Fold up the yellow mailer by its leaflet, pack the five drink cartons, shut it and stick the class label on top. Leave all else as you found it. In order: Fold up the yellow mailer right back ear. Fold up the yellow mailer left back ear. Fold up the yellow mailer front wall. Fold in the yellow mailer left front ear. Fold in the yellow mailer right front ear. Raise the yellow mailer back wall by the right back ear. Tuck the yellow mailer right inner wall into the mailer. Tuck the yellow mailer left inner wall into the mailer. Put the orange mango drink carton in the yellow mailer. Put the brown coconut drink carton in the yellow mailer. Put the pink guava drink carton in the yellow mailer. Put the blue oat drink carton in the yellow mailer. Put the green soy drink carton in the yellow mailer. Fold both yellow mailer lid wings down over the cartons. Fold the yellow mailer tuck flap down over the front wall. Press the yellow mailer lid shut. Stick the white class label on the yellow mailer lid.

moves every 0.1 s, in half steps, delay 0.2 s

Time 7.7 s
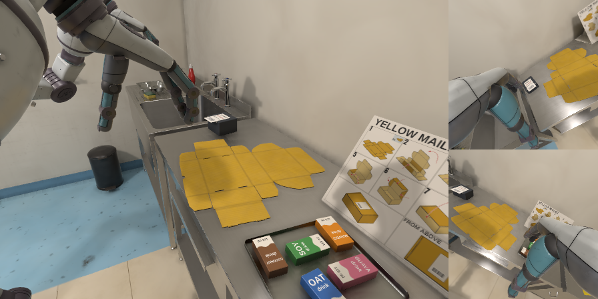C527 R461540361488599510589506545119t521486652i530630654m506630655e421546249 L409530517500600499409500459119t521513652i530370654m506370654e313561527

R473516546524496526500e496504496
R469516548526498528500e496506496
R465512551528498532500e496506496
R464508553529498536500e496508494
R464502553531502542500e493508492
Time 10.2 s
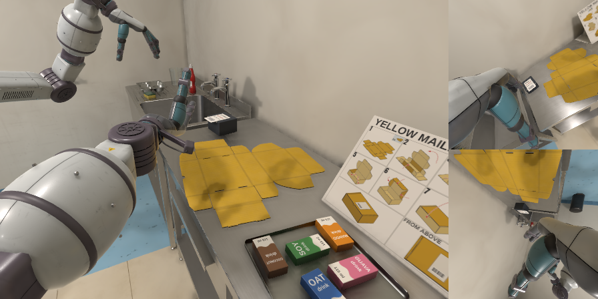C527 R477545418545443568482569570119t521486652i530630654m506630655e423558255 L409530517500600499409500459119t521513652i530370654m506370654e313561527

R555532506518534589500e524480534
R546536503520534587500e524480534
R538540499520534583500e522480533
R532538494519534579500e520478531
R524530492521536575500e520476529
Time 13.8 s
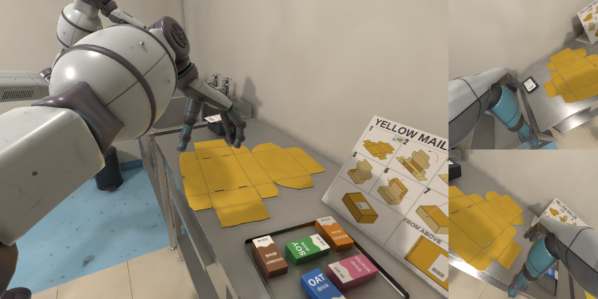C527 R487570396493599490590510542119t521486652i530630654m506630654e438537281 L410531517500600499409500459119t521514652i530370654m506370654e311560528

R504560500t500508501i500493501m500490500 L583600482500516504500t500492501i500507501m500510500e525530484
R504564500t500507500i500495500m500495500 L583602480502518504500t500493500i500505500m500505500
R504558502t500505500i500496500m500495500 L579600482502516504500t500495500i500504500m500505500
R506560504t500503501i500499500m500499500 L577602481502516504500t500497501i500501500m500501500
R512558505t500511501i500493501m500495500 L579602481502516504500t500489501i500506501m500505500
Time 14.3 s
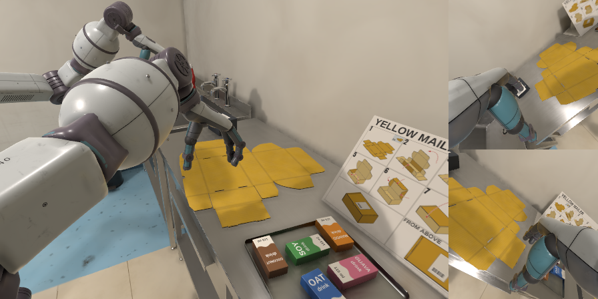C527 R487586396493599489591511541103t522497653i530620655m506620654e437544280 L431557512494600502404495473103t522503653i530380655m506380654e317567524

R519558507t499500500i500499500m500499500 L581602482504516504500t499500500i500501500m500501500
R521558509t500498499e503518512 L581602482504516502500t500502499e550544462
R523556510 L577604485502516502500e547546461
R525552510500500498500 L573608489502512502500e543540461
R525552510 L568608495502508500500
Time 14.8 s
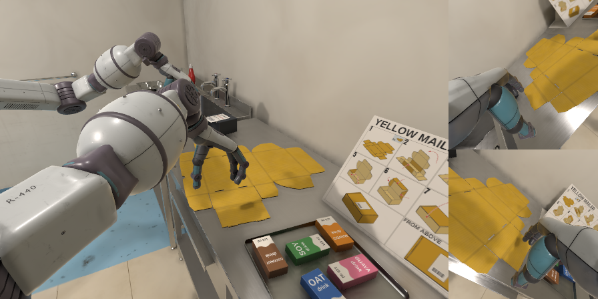C527 R491602398493599489591511541098t521499653i530617655m506617654e438550283 L452584508490599504401490487098t521501653i530382655m506383654e331577515

R525554510 L562612500
R525554510 L558616504502502498500
R523550508 L552610504
R514532505 L532570504
L512526501
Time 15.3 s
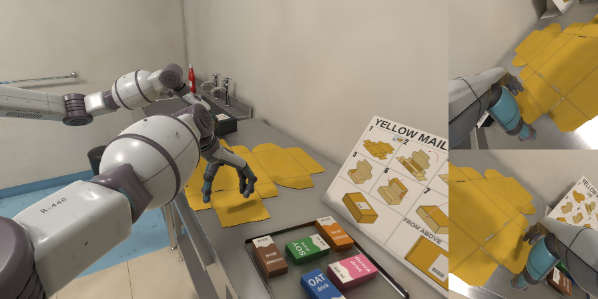C527 R498616401493599489591511541099t522498653i530618655m506618654e438557288 L469613507488599505401489493099t521502653i530382655m506382654e340586505

R498496500
hold
hold
hold
R502504502
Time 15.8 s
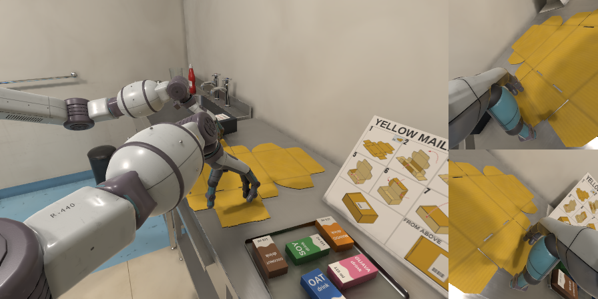C527 R499619401494599489591510541099t522498653i530618655m506618654e438557288 L471619508489599506401490492099t521502653i530382655m506382654e341587504

L502500502
R500500500 L502500500
hold
hold
hold
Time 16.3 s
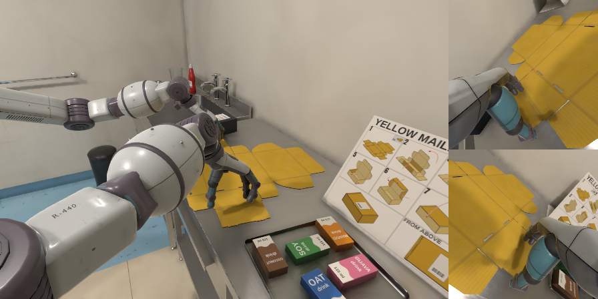C527 R499619402494599489591510541099t522498653i530618655m506618654e438558289 L472619508489599506401490493099t521502653i530382655m506382654e341587503

R540502505e508494522 L537502517
R581506512e511494543 L572506531
R593518514e512502551 L582518532
R577534511e507510546 L568532525502498500500
R545536507 L537536515
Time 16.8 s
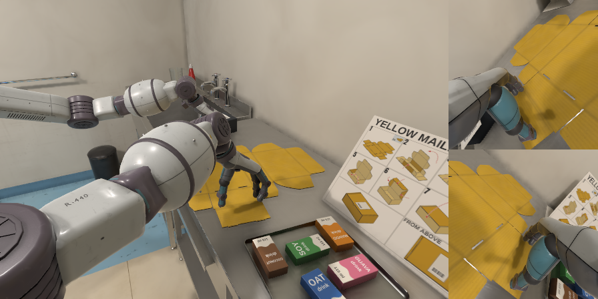C527 R512621404493599489591511541100t522498653i530618655m506618654e440557296 L484621513489599505401489493099t522502653i530382655m506382654e352582497

R514522503 L512522505
R498516500 L496524502502500500500
L498524502
R504514502i501497500 L502522504
hold
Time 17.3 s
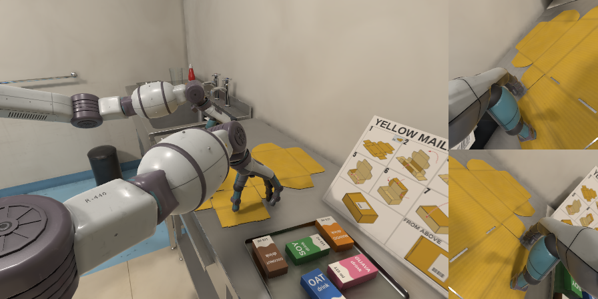C527 R518625404495599490591509541101t522498653i529620654m506618654e440559300 L488624514492599506401492492100t522502653i529382655m506382654e356581494

R500512498i501498500 L496520502
R490510497 L482512497
R478506496i501497501 L465506492i501500500
R465504492498496504500i501495501 L449502484501496508500
R459504487498494504500 L436502476500492506500i501505500e446522532
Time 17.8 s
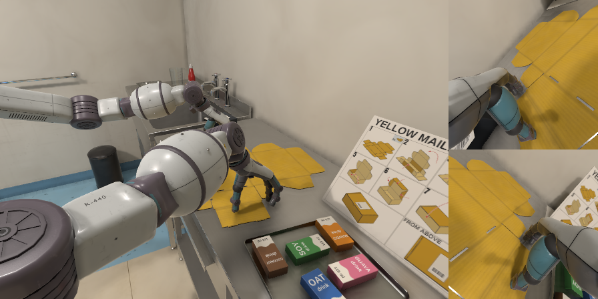C527 R516625404495599490591508541101t522498653i530620654m506618654e439560297 L485624513492599506401492492101t522502653i529378654m506382654e352584497

R455504481496490504500i500494501 L432504473498492504500
R454504479496488504500 L430504473498492504500i501505500
R454504477498488504500 L432504473498490504500i501503501
R454506477498488504500e491492461 L432504473498490504500i501503501
R454506477498486504500 L432504473498492504500i500503501
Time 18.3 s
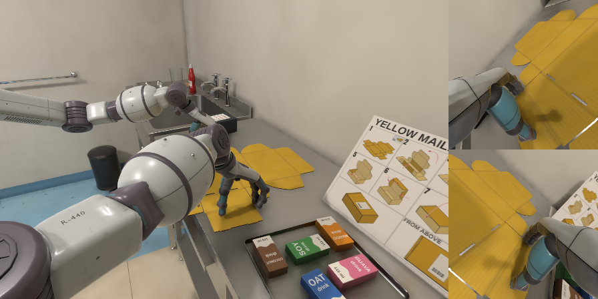C527 R505625400496599489587509549099t522498653i530617655m506618654e437560288 L468624507491599506402492484099t522502653i530382654m506382654e336591504

R454506479498486502500 L432504473498492504500
R459506483498490502500 L432504473498490504500
R467506484 L434504473498490504500e449508518
R473506488498498504500i500498501 L444504476
R479506489 L455506481
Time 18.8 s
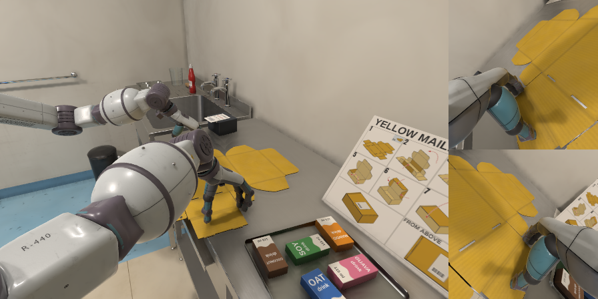C527 R494625395497599489582508556099t522498653i530617655m506618654e434559278 L450624499490599505403491475099t522502653i530383655m506382654e321596509

R479506489i500498500 L465506484i500501500
R481506491 L471506486
R487506493i501498500 L481506491i499501501
hold
hold
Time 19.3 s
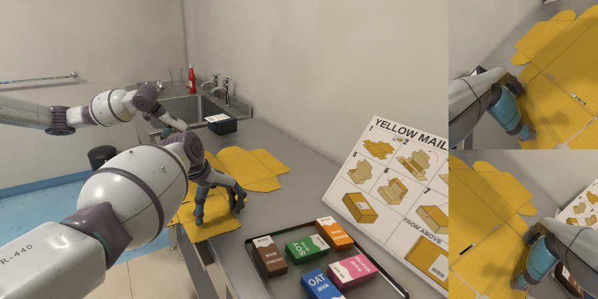C527 R490625393497599489582509557099t522498653i530617654m506618654e433559275 L442624495490599504404491475099t522502653i530382654m506382654e313597511

hold
R506468504500496500500t500503500i500497500m500498500 L510472495500502502500t500497500i500501500m500502500
R515432509504492500500t500507500i500494500m500495500e504470496 L519444483498504500500t500493500i501503499m500505500
R525432516514478495500t500510500i500492500m500492500e499474488 L521454452498508498500t500491500i501506499m500509500
R528466524521466490500t500511500i500491500m500490500e493496480 L513492421498510496500t500489500i500508500m500510500
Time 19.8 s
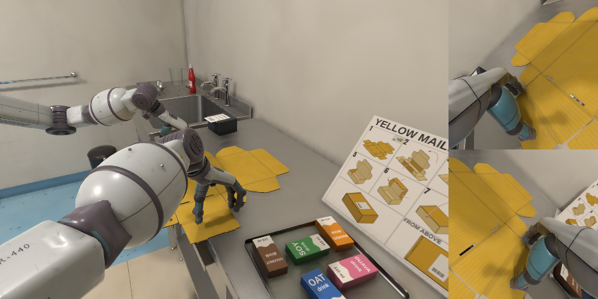C527 R491618394498600490580508559094t522501653i530614655m506616654e433556274 L444618494490599504403491476095t522499653i529384655m506384654e317595511

R530486528527458490500t500511500i500490500m500489500e491512481 L509514405496512494500t500489500i500510500m500511500
R532484530529456488500t500505500i500495500m500489500e491512485 L509510405495512492500t500489500i500511500m500511500
R532484530529458488500t499504500i500495500m500495500 L508512407495512492500t500491500i500511500m500510500
R532486530529458488500t500499500i500499500m500501500 L508516411496512494500t500497500i500505500m500505500
R532486530527458488500t500507500i500495500m500499500 L506520419496510494500t500498500i500505500m500503500
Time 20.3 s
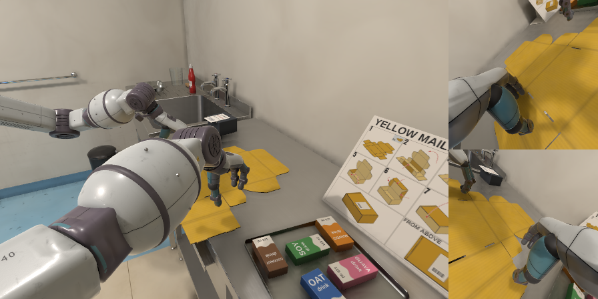C527 R500611402507599513553485583068t522513653i530603655m506601654e432557271 L447618471496600502401496487063t522483653i530399655m506401654e321600506

R534486530527460488500t500501500i500499500e498550526 L506528435498508494500t500499500
R534488532527460488500t500502500i500499500m500499500e497576542 L503538462t500501500i500501500
R534490530527460490500t500510499i500493499m500496499 L501542488t499500500i500501500e492514495
R521496521520474493500t500501500i500499500m500499500 L500532500t500491499i500506499m500503499
Rt500499500 L498526502t500487499i500508499m500504499
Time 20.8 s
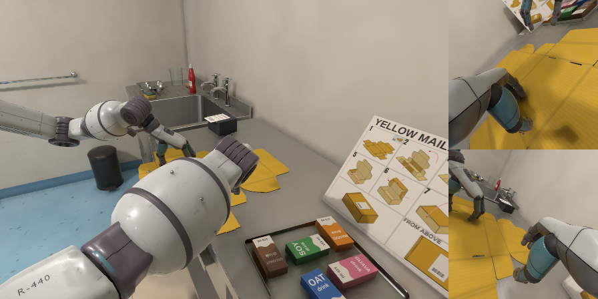C527 R508606411507592539517460590061t522518653i530599654m506600654e432571280 L448625457500600500400500492058t522482653i530404654m506404654e323606501

hold
R504504502 Lt501489499i500507500
R506506502 Lt501493500i500502501m500499501
R508522503 L500524502502500496500t501495500
R512540503 L496524500505500492500t501497500i500499500m500498500
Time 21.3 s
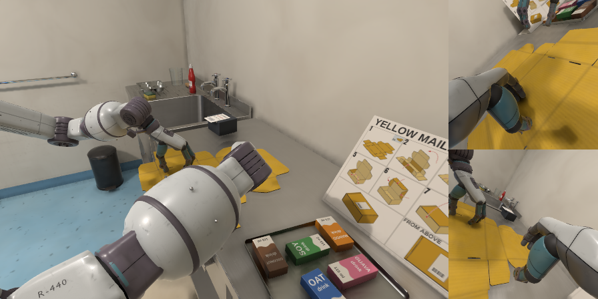C527 R509605412507590543513456589061t521517653i530599655m506599654e431573282 L448625457500600500400500492051t521479653i529407654m506407654e323606501

R512550503 L496524500507500489500t501498500
R512548503 L496524500507500487500t500499500i500499500m500499500
R512552505500498500500 L496524502507500487500
R513548507 L496524502507500487500t500500501i500498501
R500532526e501508518 Lm500499500
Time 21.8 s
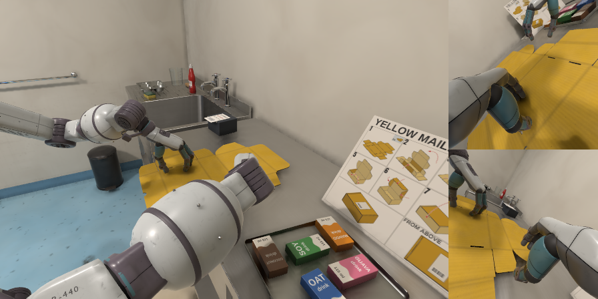C527 R512618413506590543512456589061t521517653i530599655m506599654e430579286 L447624456511599505401511493052t521478653i529406654m506405654e318608501

R485508549e507496520
R481476549500494500500e511486521 L502524504502500498500t500502500
R481460537498488500500 Lt500502500
R482450535496486500500 Li501498500
R479454544494484502500
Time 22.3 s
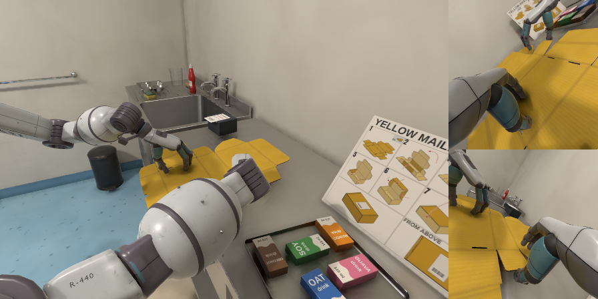C527 R508616421505590543508457590064t520515653i530599655m506599654e432579291 L447624456514599506401514493052t521478653i529406654m506404654e316609502

R478472554490484501500t501503501 L504526504498502506500
R476490562484484501500 L506526506497502510500
R476510564480484499500t501503500e521470567 L506526506495500512500
R476524564480486499500e517472571 L504526506495500514500
R478536556478488500500t502502500e513480571 L504526506495500514500
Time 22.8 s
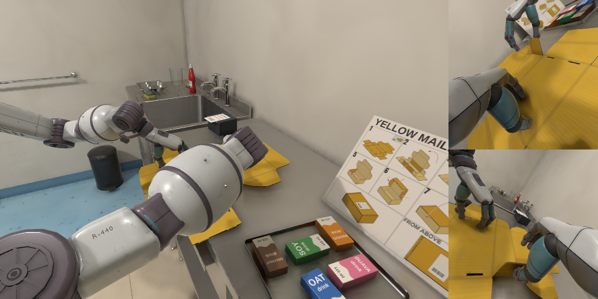C527 R501610435499594533494467594062t521517654i530599655m506599654e437572306 L448624457508600504401508493053t522478653i529406654m506404654e319607501

R480544552478486498500e509486572 L504526504495500512500
R483554541478486498500e505492570 L502524504497500508500
R486556533480486497500t501501500e500494564
R495538518488490497500
hold
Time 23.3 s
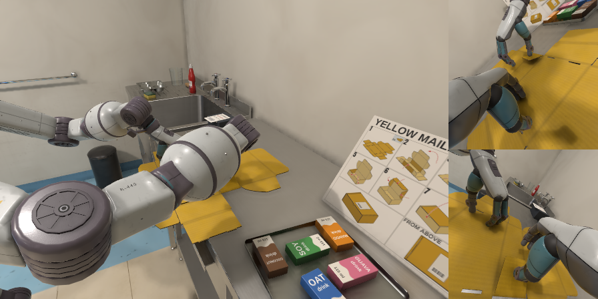C527 R495622446497599514481486597061t522518654i530599655m506599654e439568324 L448625457500600499400499492053t522478653i530406654m506404654e323606501

R502510500
hold
Rt500501500 L504504502500500500500
hold
Rt500501500
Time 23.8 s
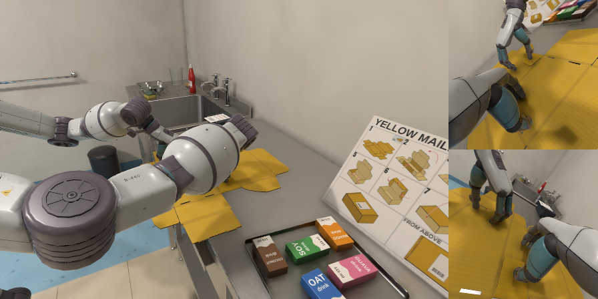C527 R494623446498599511479489597062t522517653i530599655m506599654e439568326 L448625457499600499400499492053t522478653i530406654m506404654e323606501

hold
Rt499501499 L502502500
Rt498501499
hold
Rt498501500 L500502502
hold
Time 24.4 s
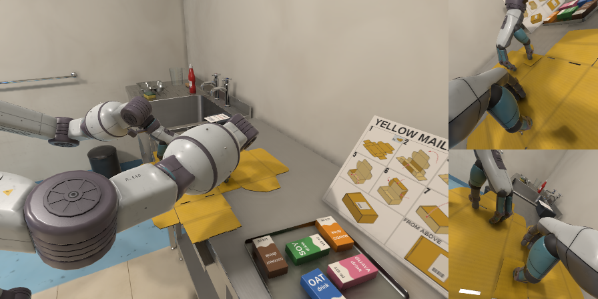C527 R494623447498599511479489597062t522516653i530599655m506599654e439568326 L448625457500600499400500492055t521479653i530405654m506404654e323606501

R507484489506506502500t499504501i500497500m500497500
R516440475516516503500t499507500i500496500m500498500 Lt500502500i500498500m500499500
R523404454520522503500t501515499i499490499m500495499 L500484502500502500500t500503500i500497500m500497500
R522396438516524503500t501522497i499485498m500492499e505470405 L500450504502504500500t500503500i500496500
R498422440504528502500t500496500i500502500m500499500 L508436522500510494500i500498500
R455468453494534502500t499489501m500502501 L521450547497520486500
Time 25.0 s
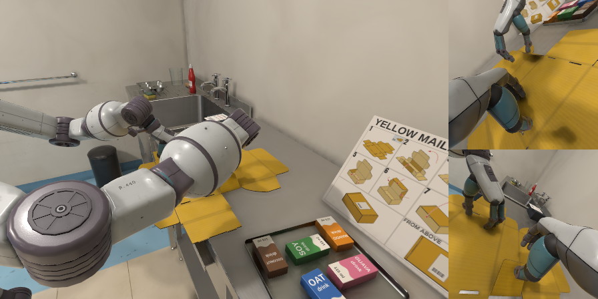C527 R498609441499598521491479597046t522527653i530592654m506595654e440564311 L449622457500600499400500493059t521481653i530402654m506402654e324604502

R421504465488540505500 L529470566495528482500t500501500
R412514470486542505500m500502500e486480419 L535478574492532478500
R412512470486544503500e484510443 L537482576492532476500
R416528470484546505500e482542465 L540486579492534474500
R424556473484554507500e485548485 L546484589492538472500
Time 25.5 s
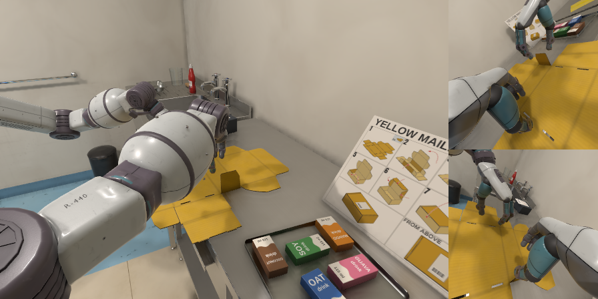C527 R483603429503599513526486596055t521520653i530596654m506596654e438559289 L456610471514599495402514515062t521483653i530401654m506401654e319598508

R437578482486558507500e488542503 L553482599490540471500
R453592491488554507500 L553486603490542471500e541494483
R470588496490542507500 L546488585492536474500e552496476
R484574497494522504500 L525496544495520484500e533496486
R496548496 L509498511e510498497
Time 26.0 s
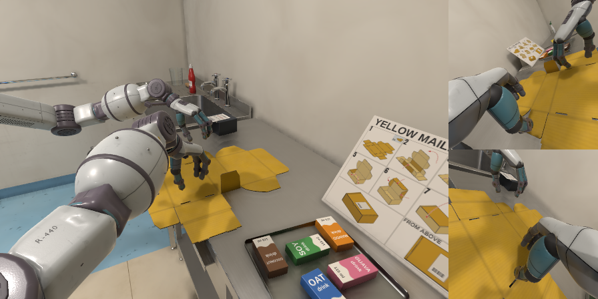C527 R465622423500600500570500572056t521520653i530596654m506596654e434571288 L470605496535591477423542548062t521483653i530401654m506401654e326595507

R498524496
hold
hold
Rt500497501
hold
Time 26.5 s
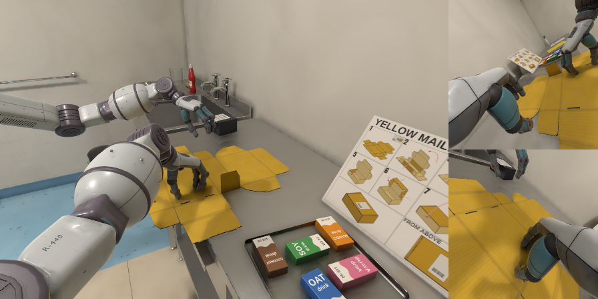C527 R464626422500600501572500569055t521522653i530597654m506596654e434573289 L471604497537590475426544550062t521483653i530401654m506401654e327595507

L502502500
R500524498500500496500t501497501i500499501 L502518502
R500524498501500490500m500500501 L506538506
R500524498503498488500 L508550505
R500524498503498488500t501497500 L508552505500498500500
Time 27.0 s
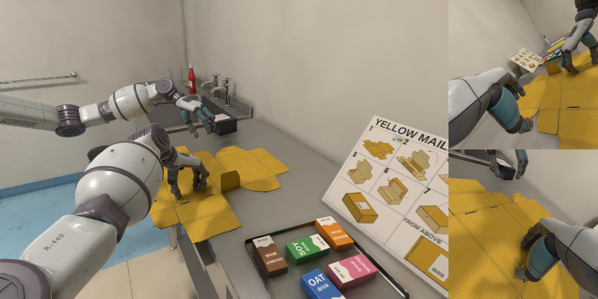C527 R464625423503600502572497569055t521521653i530595655m506596654e433574288 L471608498537590475425544550062t521483653i530401654m506401654e327596506

R500524498505500488500 L506552506
R502524498505500488500i500502500m500501499 L508548505
R502524500501498490500 L515532485
R504524500 L525512458
Ri500504500 L523484452502504502500
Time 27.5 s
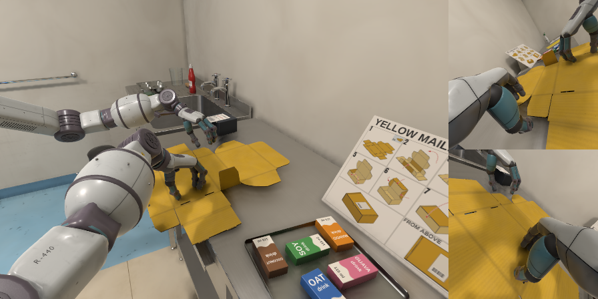C527 R464625423513599506570487570056t521519653i530594655m506596654e432576286 L472619499537590475425544549062t521483653i530401654m506401654e328601502

R504524498500500500500 L515458463502510502500
Rt500500501i500505500 L516448465502516502500
R504524500 L519454457502516506500t501498500
R506524502496500504500t500500501i500505501 L526472446507516510500t501497500
R508526501495500508500 L530490440509516511500e553466486
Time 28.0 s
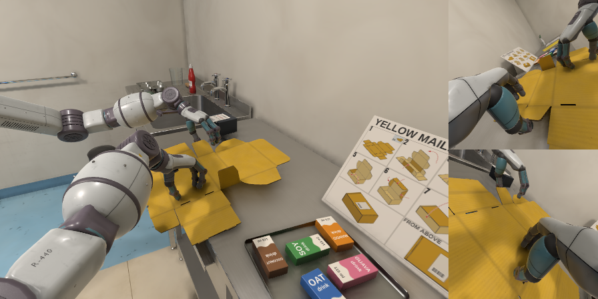C527 R464625423514599506570486570056t522519653i529595654m506597654e431576285 L476611487534590474429543556064t521485653i530401654m506401654e336596501

R508526501495500512500t500500499i501505501 L532508440511516513500e555468482
R508526499493500513500 L530522444513514515500t501497500e554472476
R508526501493500513500 L528534446515514515500
R508526501493500513500 L525542450515514515500
Rt500500501 L519554459515514515500t501498500
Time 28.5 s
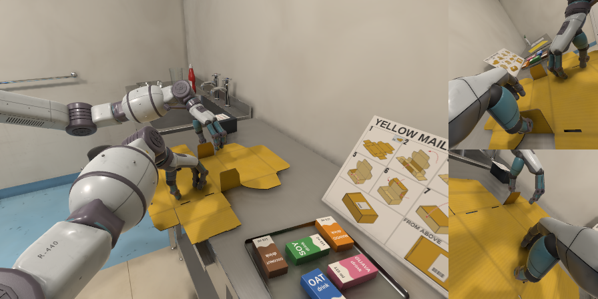C527 R465626423505600502571495570056t522520653i530596655m506597654e433574289 L483611472519596480434528570062t521484653i530401654m506401654e350589495

L516558467517514513500
R502524498498500502500i500506501 L509542481513510509500
R502524500 L506518496
hold
Rt499499500
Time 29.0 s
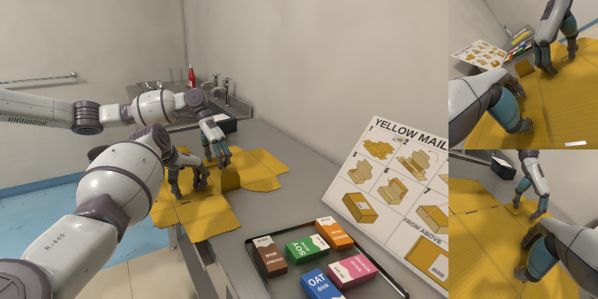C527 R465626423500600501571500570056t522520653i530596655m506597654e434573289 L485622463507599491440511580061t521483653i530401654m506401654e359585489

R504504502500500500500
hold
Lt501500500
Ri500498500 Lt500500501
hold
